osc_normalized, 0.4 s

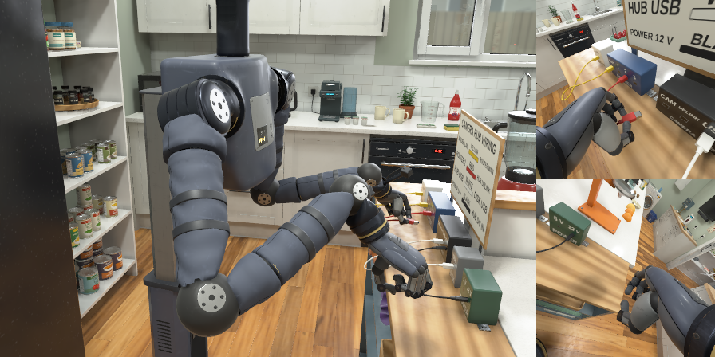R 450 -165 138, 0 0 -100, 100 0 0, 4, tips 18 33 106, 18 61 108, 6 43 74, -10 40 66, -22 39 59. L 447 439 45, 45 -10 -89, -21 -98 0, 3, tips 18 -34 107, 18 -59 109, 7 -45 63, -10 -42 56, -22 -41 51. Base. Camera 452 -962 607, -30 91 -30, 95 32 1

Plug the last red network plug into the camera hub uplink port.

[0.000, 0.000, 0.000, 0.000, 0.000, 0.000, 0.92, 0.000, 0.000, 0.000, 0.000, 0.000, 0.000, 0.000, 0.000, 0.000, 0.000, 0.000, 0.000, 0.000, 0.000, 0.000, 0.110, -0.316, -0.039, 0.001, -0.004, 0.431, 1.00, 0.000, 0.000, 0.000, 0.000, 0.000, 0.000, 0.000, 0.000, 0.000, 0.000, 0.000, 0.000, 0.000, 0.000, 0.000, 0.000, 0.000, 0.000]
